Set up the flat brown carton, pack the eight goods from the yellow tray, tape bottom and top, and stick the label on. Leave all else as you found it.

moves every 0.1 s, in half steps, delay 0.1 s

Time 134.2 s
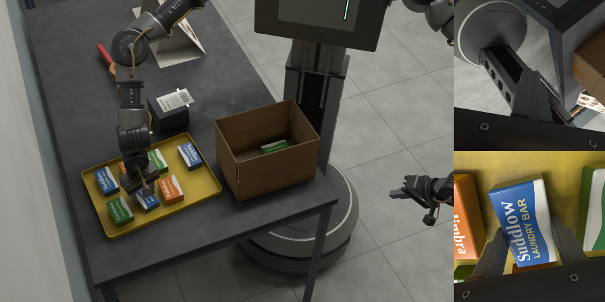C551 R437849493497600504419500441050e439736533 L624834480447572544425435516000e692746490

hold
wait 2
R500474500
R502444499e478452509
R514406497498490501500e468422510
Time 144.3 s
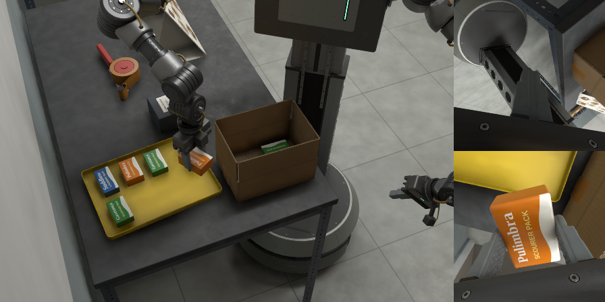C551 R486801493504600495553502585057e441699526 L624834480447572544425435516000e691746490

R626422531498432501500
R628434547498428501500
R627452562498424501500
R617490575498422501500
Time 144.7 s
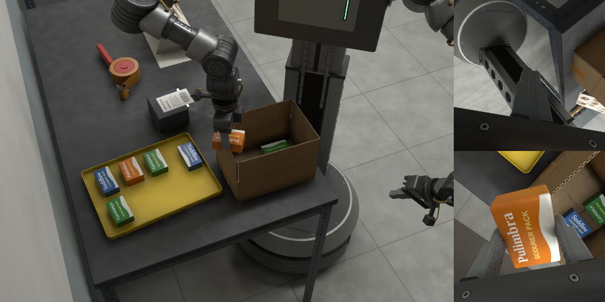C551 R510788501505600496509504600057e454690516 L624834480447572544425435516000e692747490

R603528578497422499500
R567582556497442499500e563576452
R531622524495464498500e532614471
R504648500492484497500e505636492
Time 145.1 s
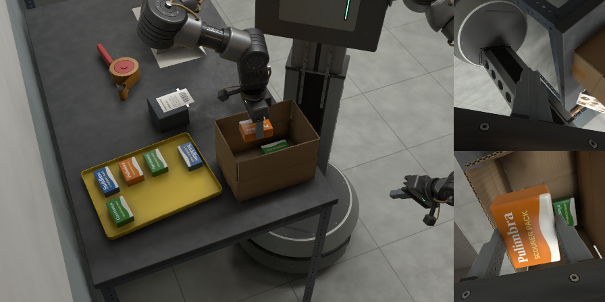C551 R525800512507600496468506595057e468701506 L625834480447572544425435516000e692747490

R492650490490496495500
R491642488490500495500
R494628490490502497500
R494604490490502497500
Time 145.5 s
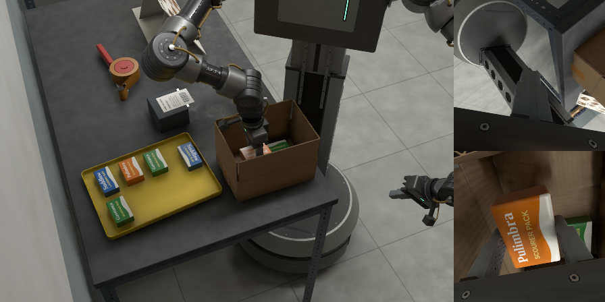C551 R524828510509599491465512593057e465727509 L624834480447572544425436516000e692747490

R494578485490502497500
R493560481490502497500
R494554483492500497500
R496544491495500498500
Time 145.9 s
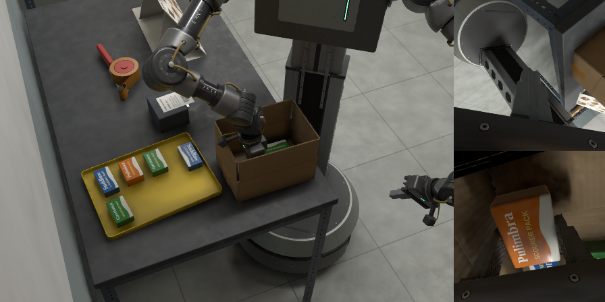C551 R524841507511598485466518592057e463738514 L624834480447572544425435516000e692747490

R496534495497500499510
R499518498
hold
R500500500
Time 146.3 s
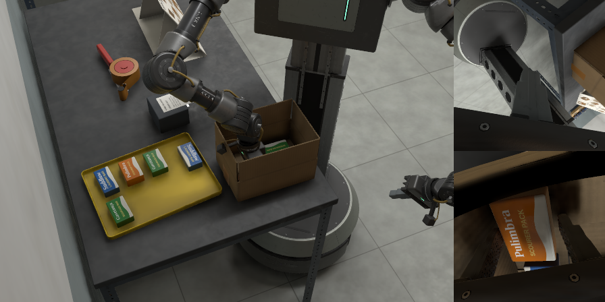C551 R523846506511598484466519592067e463742515 L624834480447572544425435516000e692747490

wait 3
R497476503
R495448508e494460490
R498418511503500501500e498434477
R503400514507500502500e507416469
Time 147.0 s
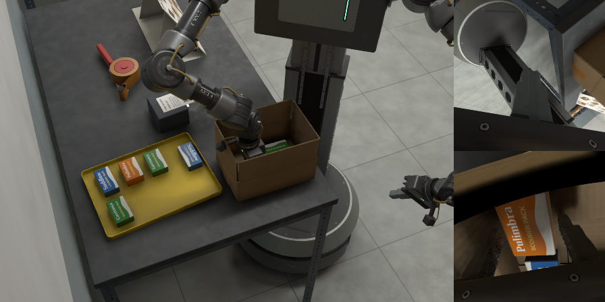C551 R523839507511598484466519592067e462735514 L624834480447572544425435516000e692747490

R508376514510500505500e518396463
R508358516513500506500e524372463
R508346516516500507500e529356469
R501350515516504507500e520354486
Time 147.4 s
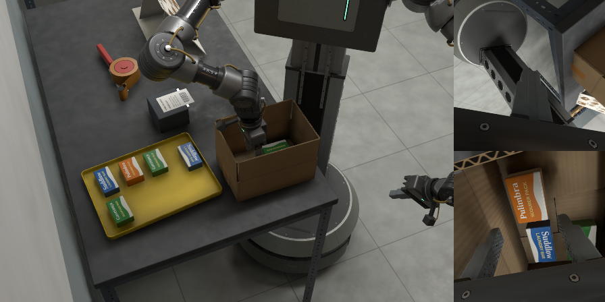C551 R524819510510599489466514593067e464719509 L624834480447572544425435516000e692747490

R474372499512526504500e488376513
R438406483510550503500e442404539
R395462468508568499500e409458563
R370512463506572500500
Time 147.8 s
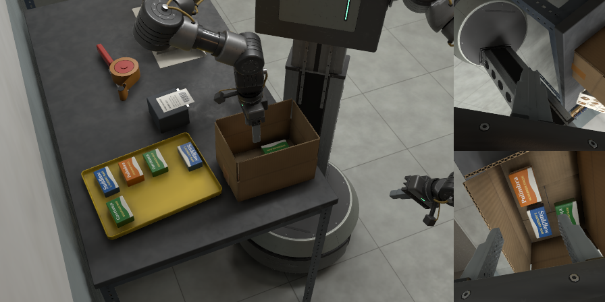C551 R517792509506600496486505599067e457693513 L625834480446572544425435516000e692747490

R356550472504570499500
R358562482502566499506
R361570496502564499500
R365572507503562501500
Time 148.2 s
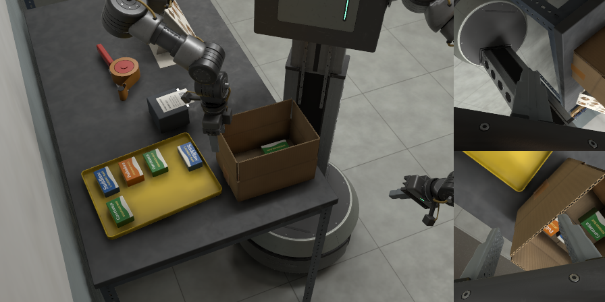C551 R490802504505600496532502595073e437702530 L624834480447572544425435516000e692747490

R364576520503562501500e431546589
R368576530500562500500e439546592
R372576541500564500500e440556605
R382570550500564500500
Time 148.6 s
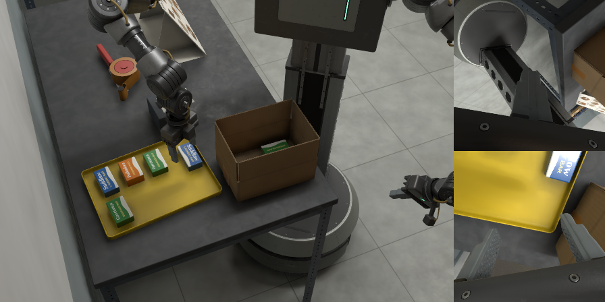C551 R464816508504600496568500573073e424712548 L624834480447572544425435516000e692747490

R409554548500558500500
R438536535500548500500
R470518518500528500500
R491506505
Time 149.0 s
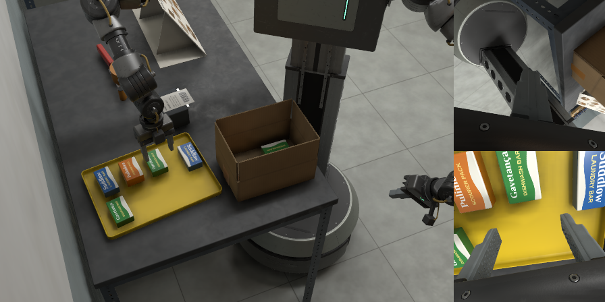C551 R449826516503600496589500546073e420718559 L624834481447572544425436516000e692747490

hold
hold
hold
R493518516
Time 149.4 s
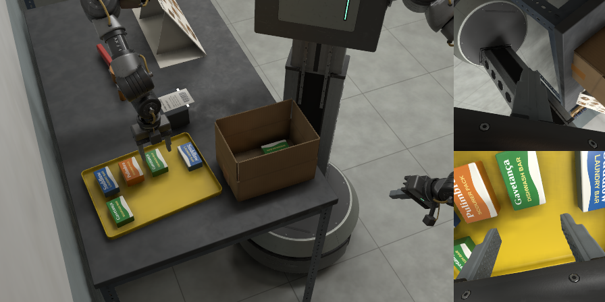C551 R447826517503600495591500542073e419718560 L624834480447572544425435516000e692747490

R484540532
R479566545501498502500
R478580543500496500500
R486576529
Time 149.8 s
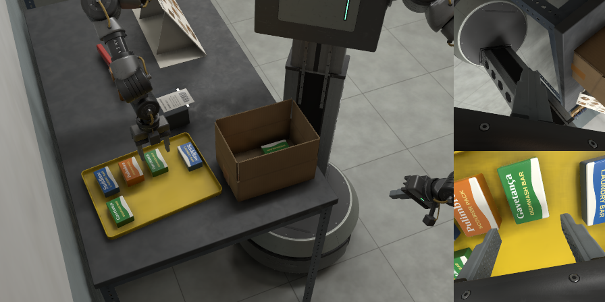C551 R445833522502600496590500543073e419722563 L624834480447572544425435516000e692747490

R494562513
R500548500498500501500
R502540499
R502526499
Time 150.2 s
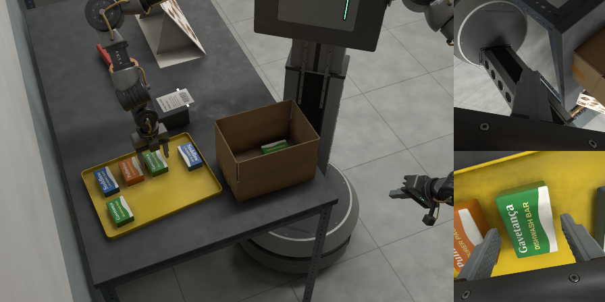C551 R443847526502600496590500544073e421731562 L624834480447572544425435516000e692747490

hold
hold
R500498500500500500476
hold
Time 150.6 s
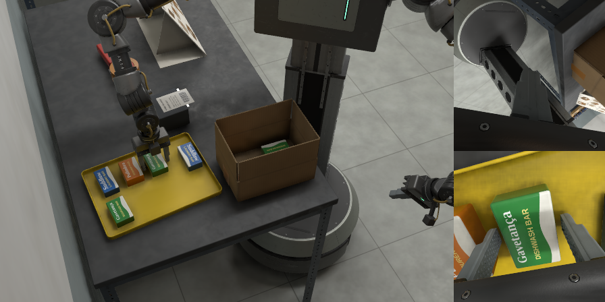C551 R443850526502600495590500544073e421731562 L624834480447572544425435516000e692747490

hold
hold
hold
hold
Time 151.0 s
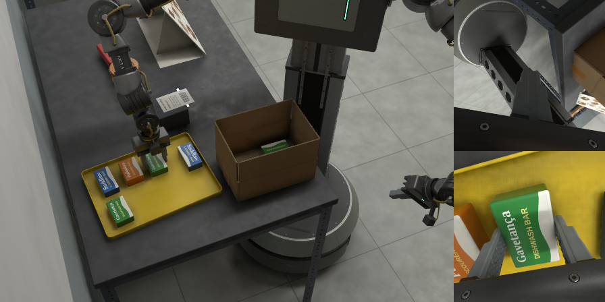C551 R443849526502600495590500544056e421731562 L624834480447572544425435516000e692747490

R500500500500500500492
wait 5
R499502498
hold
hold
hold
R500476500
R500448500500498500500e486476525
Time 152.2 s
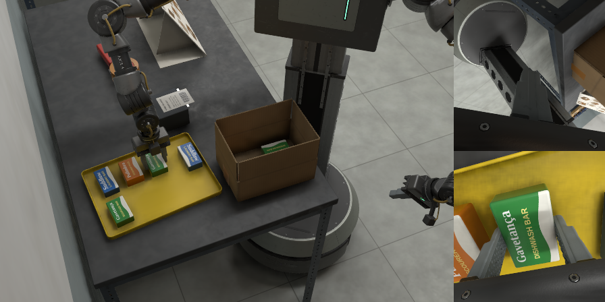C551 R443848525502600495590500544056e421731562 L624834480447572544425435516000e692747490

R506414493500490500500
R519394488501480502500
R542382475503468501500
R564380465503458501500
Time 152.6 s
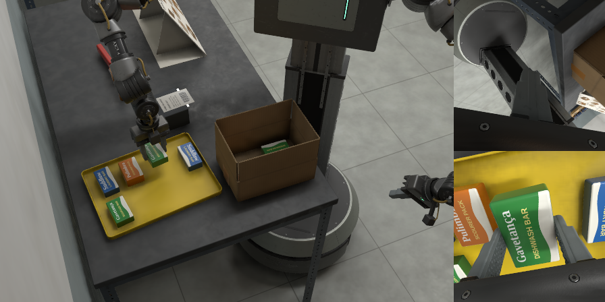C551 R447830523502600495584501554056e418722566 L624834481447572544425435516000e691747490

R582388457504452500500
R596394459504450500500e528440416
R607402465504450500500
R611410472503448501500
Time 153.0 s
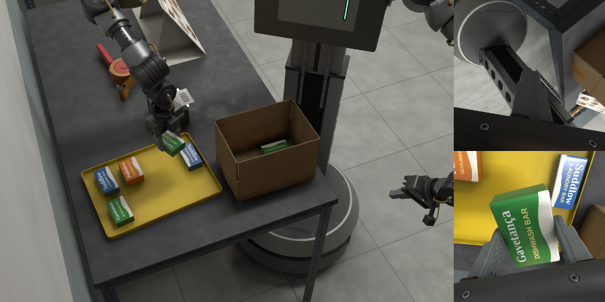C551 R464809515503600498563499578056e422711552 L624834480447572544425435515000e691747490

R619418480503446501500e559440398
R625422486504444500500e572438393
R630432497504442500500e582444395
R635440506504440499500e594452399
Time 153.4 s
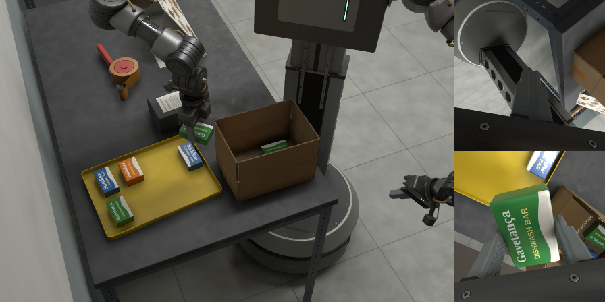C551 R484796512502600501535499594056e431702537 L624834480447572544425435516000e692747490

R636454520506436498500e607462401
R634474532505436496500e612478407
R624512544505434496500
R604554548505436496500
